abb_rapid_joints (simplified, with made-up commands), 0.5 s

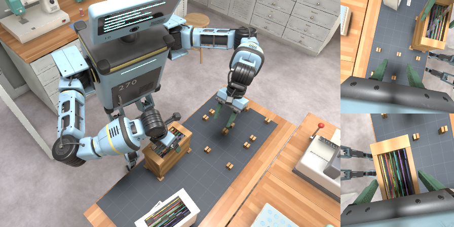R joints 98 29 -67 104 -86 93 -30, 447 -54 154, -8 32 -94, 97 25 0, 109. L joints 120 44 -86 97 -73 81 -22, 520 165 223, 10 -34 -93, -97 -24 -1, 51. Torso joints 463. Base. Camera 897 -333 1004, -52 34 -78, 55 83 0
T_ROB_R: MoveAbsJ [97.9,28.7,-66.9,103.7,-85.9,92.9,-30.4], v10, fine, tool0;
T_ROB_R: g_MoveTo 108.9;
T_ROB_L: MoveAbsJ [120.4,43.9,-85.6,96.5,-73.4,81.4,-22.1], v10, fine, tool0;
T_ROB_L: g_MoveTo 50.8;
Set_torso [462.8];
Set_base [0.0,0.0,0.0];

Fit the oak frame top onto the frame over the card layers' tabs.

T_ROB_R: MoveAbsJ [99.5,28.6,-65.9,103.5,-84.3,94.2,-29.8], v20, fine, tool0;
T_ROB_R: g_MoveTo 110.0;
Set_base [0.0,0.1,0.0];
